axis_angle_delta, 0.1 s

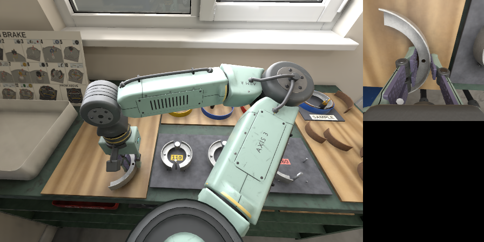R 459 165 39, 0 0 -100, 6 -100 0, 22. Base. Camera 235 3 490, 67 3 -74, 4 -100 0

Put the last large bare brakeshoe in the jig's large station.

position: 0.0 -0.1 3.5; rotation: -0.24 0.87 -0.43 0.1; gripper: 0.0
base: 0.0 0.0 0.0
